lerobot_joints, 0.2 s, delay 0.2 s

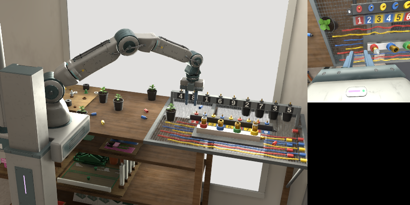R joints 63 55 12 60 -11 66 -53, 421 -559 156, -1 -1 -100, 3 -100 1, 31. Torso joints 596. Base. Camera -1418 -854 962, 89 23 -40, 27 -96 3
{"j1.pos": 62.5, "j2.pos": 54.6, "j3.pos": 11.6, "j4.pos": 60.1, "j5.pos": -11.1, "j6.pos": 66.1, "j7.pos": -52.7, "grip.pos": 28, "t1.pos": 596.1, "forward.pos": 0.0, "left.pos": 0.0, "turn_left.pos": 0.0}

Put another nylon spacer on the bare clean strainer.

{"j1.pos": 56.6, "j2.pos": 44.0, "j3.pos": 11.6, "j4.pos": 80.8, "j5.pos": -10.4, "j6.pos": 56.4, "j7.pos": -43.8, "grip.pos": 31, "t1.pos": 596.1, "forward.pos": 0.0, "left.pos": 0.0, "turn_left.pos": 0.0}
